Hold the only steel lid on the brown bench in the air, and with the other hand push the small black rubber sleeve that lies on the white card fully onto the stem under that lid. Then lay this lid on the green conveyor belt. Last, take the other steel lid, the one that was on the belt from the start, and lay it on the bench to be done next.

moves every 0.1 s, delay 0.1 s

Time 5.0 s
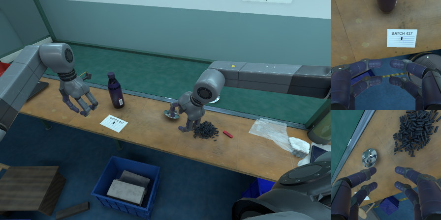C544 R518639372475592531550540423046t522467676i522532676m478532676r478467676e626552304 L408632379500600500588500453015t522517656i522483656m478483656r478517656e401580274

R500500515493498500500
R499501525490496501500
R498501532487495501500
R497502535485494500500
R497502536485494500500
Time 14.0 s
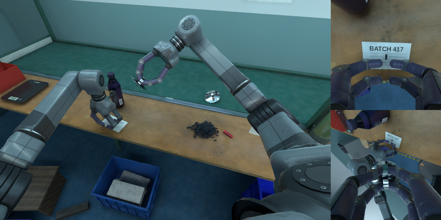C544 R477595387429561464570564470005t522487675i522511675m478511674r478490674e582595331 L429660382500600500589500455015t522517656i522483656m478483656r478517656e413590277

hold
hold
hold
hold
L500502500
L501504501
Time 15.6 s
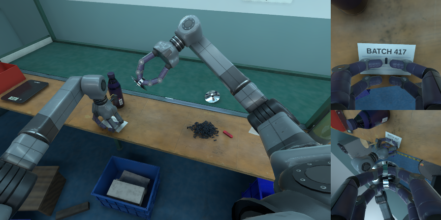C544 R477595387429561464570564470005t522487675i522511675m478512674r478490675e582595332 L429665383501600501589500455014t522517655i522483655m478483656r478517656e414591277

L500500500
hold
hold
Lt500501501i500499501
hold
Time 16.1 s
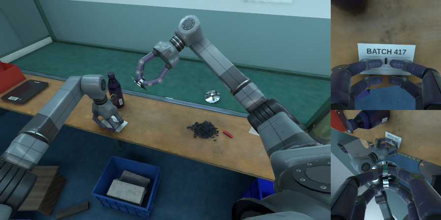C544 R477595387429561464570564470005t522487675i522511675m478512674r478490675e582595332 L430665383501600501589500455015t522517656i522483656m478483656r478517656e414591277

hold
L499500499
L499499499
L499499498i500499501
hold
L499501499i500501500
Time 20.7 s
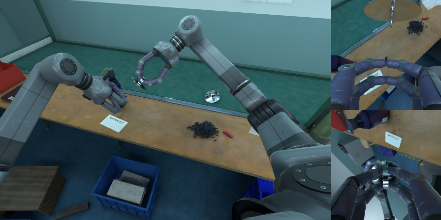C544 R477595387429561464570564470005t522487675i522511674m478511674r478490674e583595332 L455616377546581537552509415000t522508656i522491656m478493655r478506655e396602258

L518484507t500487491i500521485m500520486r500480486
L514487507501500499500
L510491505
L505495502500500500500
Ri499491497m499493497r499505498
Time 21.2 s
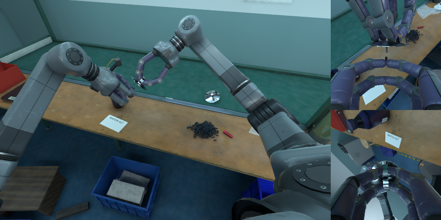C544 R477595387429561464570564470005t522487675i522511674m478511674r478490674e582595331 L463609380549579538550510414000t522508656i522491656m478493655r478506655e399600263

hold
hold
L501499501
L503498501
L503497501
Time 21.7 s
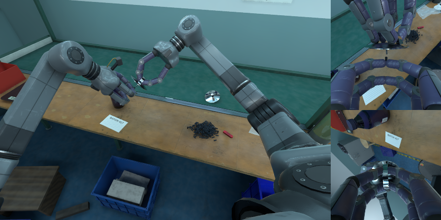C544 R477595387429561464570564470005t522487675i522511675m478511674r478490674e582595332 L464609381549579537550510414000t522508656i522491656m478493655r478506655e400599264

L502498500
L501499500
hold
Li500522484m500521486
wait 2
L500499500
L501499500
L502499500
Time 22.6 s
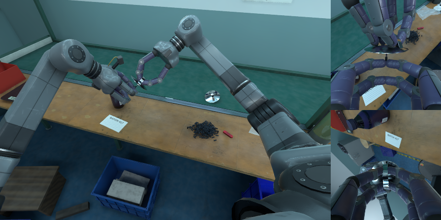C544 R477595387429561464570564470005t522487675i522511675m478511674r478490674e582595331 L465608381549579537550510414000t522508656i522491656m478493655r478506655e400599265

L502498501
L502497501
L503497501
L503497501
L504496501
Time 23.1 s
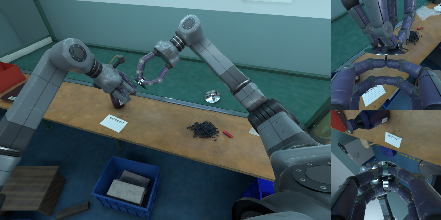C544 R478595387429561465570565470005t522487675i522511675m478511674r478489674e582595332 L466608382549579537550510414000t522508656i522491656m478493655r478506655e401598265

L504496501
L504496501
L504496501
hold
hold
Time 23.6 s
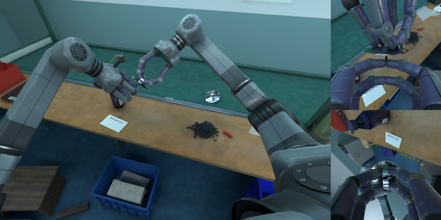C544 R478594388429561465570565470004t522487675i522511674m478511674r478489674e583595332 L466607382549579537550509414000t522508656i522491656m478493655r478506655e401598266

R497503498489509495500 L504496501
R497503498478518490500 L505495501
R497503498475521488500 L505495501
R497503497475521487500 L506494502
R496504497474522487500 L506494502
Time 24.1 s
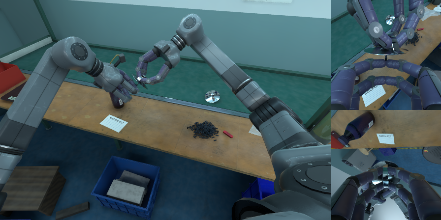C544 R478594388429561465566541437004t522487675i522511674m478511674r478489674e583594332 L466607382549579537550509414000t522508656i522491656m478493655r478506655e401597266

R496504497475520488500 L506494502
R495505497485512493500
R495505497495504497500
R495505496
R495505496499500500500
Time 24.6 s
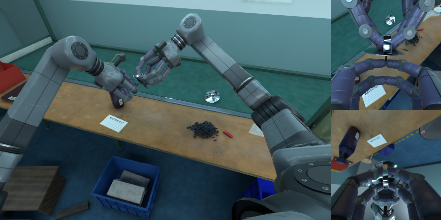C544 R478594388429561465552512415004t522487675i522511674m478511674r478489674e585592332 L467607382549579537550509414000t522508656i522491656m478493655r478506655e402597267

hold
R495505496498501499500
R495505496491507495500 L505494501
R495505496483513492500
R495505496479517490500 L504493501
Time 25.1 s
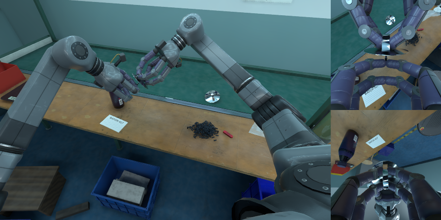C544 R478594388429561465545501411004t522487675i522511674m478511674r478489674e585592332 L467606382549579537550509414000t522508656i522491656m478493655r478506655e402597267

R495505497479517490500
R495505497479517490500 L505493502
R495506496480516490500
R495506496487510494500
Rt500508497i500493498
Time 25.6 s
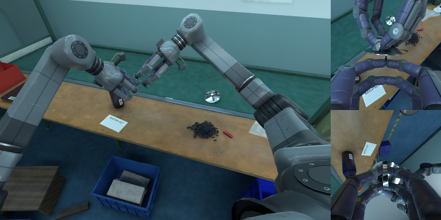C544 R478594388428560465512462408004t522487675i522511674m478511674r478489674e586591332 L467606383549579537550509414000t522508656i522491656m478493655r478506655e402597267

hold
R495506496499500499500
hold
hold
R495505496509492503500 L506493501
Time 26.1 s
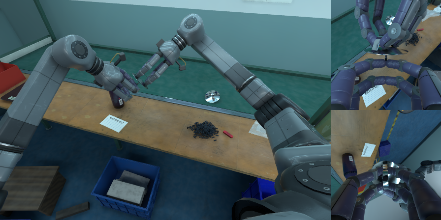C544 R478594388428560465511461409004t522487675i522511674m478511674r478489674e587591332 L467606383549579537550509414000t522508656i522491656m478493655r478506655e402597267

R495505496518485507500
R494506496520482509500 L506492501
R494507496520482509500 L507492501t500488492i500522483
R495506496521482509500 L507492501
R495506496520483509500 L507493501
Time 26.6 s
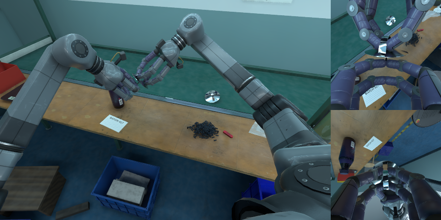C544 R478594388428561465540495409004t522488675i522511674m478511674r478489674e586591332 L467605383548579537551509414000t522508656i522491656m478493655r478506655e402596267

R495505496512489506500
hold
L506494501
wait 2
L504496500
Ri500492497m500494498 L502498499
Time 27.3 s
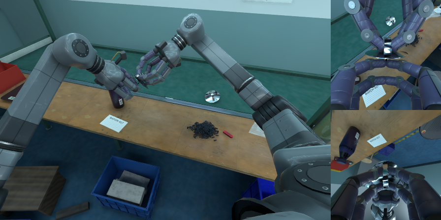C544 R479594388428560465551511415004t522488675i522511674m478511674r478489674e585592332 L467605383548579537551509414000t522508656i522491656m478493655r478506655e402596267

L501499499
L500500499
R496504498 L500501498
L499502498
R498502499 L499502499
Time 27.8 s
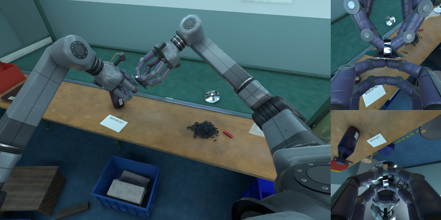C544 R478595387428560465551511415004t522488675i522511674m478511674r478489674e585592332 L467606382549579538550510414000t522508656i522491656m478493655r478506655e401597266

L499501499
hold
L500500499
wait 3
L501498500
L503497501
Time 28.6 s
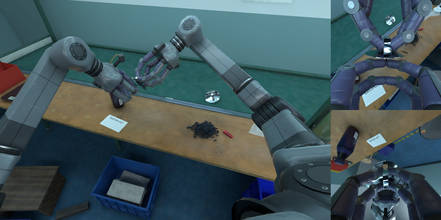C544 R477595387429560465551511415004t522488675i522511674m478511674r478490674e585593332 L466606382549579537550510414000t522508656i522491656m478493655r478506655e401597266

L504496501
L505495501
L505494501
L506494501
L506494501
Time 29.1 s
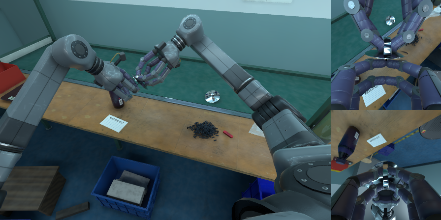C544 R478594388428560465551511415004t522488675i522511674m478511674r478490674e585592332 L467606382548579537550509414000t522508656i522491656m478493655r478506655e401596267

L506494501e505500503
Re497504499
hold
hold
L505494501
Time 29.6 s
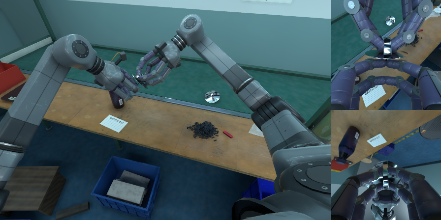C544 R478594388428560465551511415004t522488675i522511674m478511674r478490674e585593332 L467606383548579537551509414000t522508656i522491656m478493655r478506655e402597267

L506493501
L507493501
L507493501
L507492501i499522482
L507492501t500487490i500521485
L507493501
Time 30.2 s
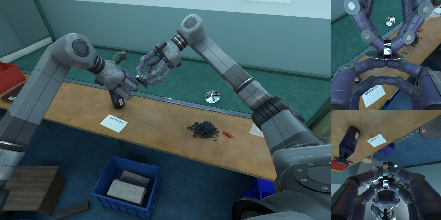C544 R478594388428560465551511415004t522488675i522511674m478511674r478490674e585593332 L468605383548579537551509414000t522508656i522491656m478493655r478506655e403596268

hold
hold
L504496499
L502497498
L500499498
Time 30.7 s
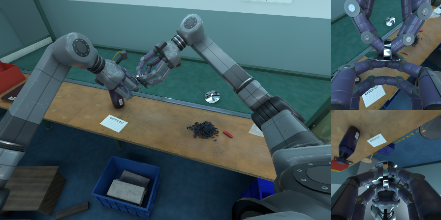C544 R478594388428560465551511415004t522488675i522511674m478512674r478490674e585593332 L468605383548579537551509414000t521508656i522491656m478493655r478506655e402597267

L498500498
L496502497
L495503496
L492506495
L488510494
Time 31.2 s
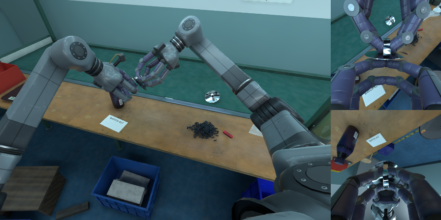C544 R477595387429560464552511415004t522488675i522511674m478512674r478490674e584593331 L466606381549579537550510414000t521508656i522491656m478493655r478506655e401598266

L479519492498498501500
L471528492496496503500
L472531496493493505500e494504493
L478530502490490507500
L482529505488488508500
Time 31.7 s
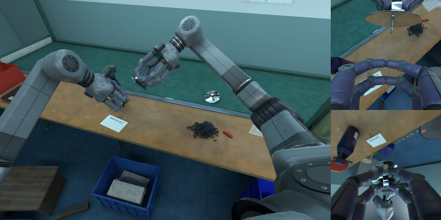C544 R477595387429561465551511415004t522488675i522511674m478512674r478490674e585593332 L455618378543583536555507417000t521508656i522491656m478493655r478506655e397601260

L483527506488488509500
L483527506489488509500
L483527506489488509500
L482527506489487509500
L483526506489488509500
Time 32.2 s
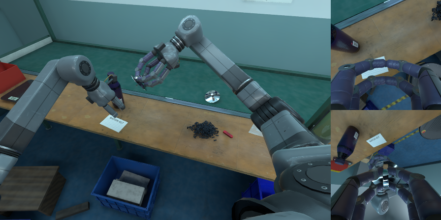C544 R477595387429561465551511415004t522488675i522511674m478512674r478490674e585593332 L443635381521595521574499433000t521508656i522491656m478493655r478506655e401594268

L484526506489488509500
L484526506489489508500
L485526506491490508500
L488526504493491507500
L492526502495494504500
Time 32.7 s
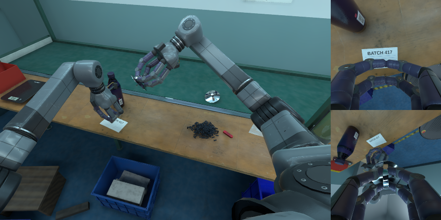C544 R477595387429560465551511415004t522488675i522511674m478512674r478490674e584593331 L434649383505600505586498448000t521508656i522491656m478493655r478506655e409588276

L496524501498497502500
L498520501
L500515500
L501508500
hold
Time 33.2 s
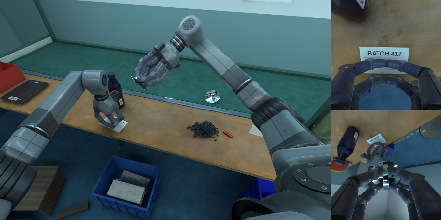C544 R477595387429560465551511415004t522488675i522511674m478512674r478490674e584593331 L432661384501600501589499454000t521508656i522491656m478493655r478506655e415588279

hold
hold
L499503500
L500506500
L500506499
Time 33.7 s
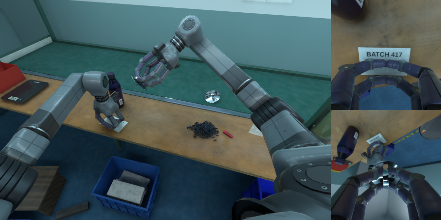C544 R477595387429560465551511415004t522488675i522511674m478512674r478490674e584593332 L432663384501600501589500454000t521508656i522491656m478493655r478506655e415588279

L500505500
L500504500
hold
hold
hold
Lt501490493i499517489m500516490r500484490
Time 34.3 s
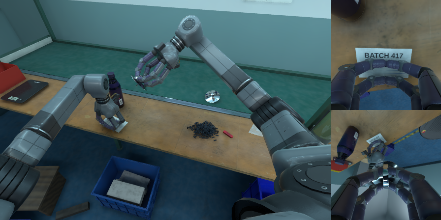C544 R477595387429560465551511415004t522488675i522511674m478512674r478490674e584593331 L432665384501600501589500454000t521508656i522491656m478493655r478506655e416589279

Lt500496498i500506497m500506497r500494497
Lt500501500i500499500m500499500r500501500
Lt500502500i500498500m500498500r500502500
L499501500t500504500i500496500m500497500r500502500
Lt500505500i500495500m500497500r500503500
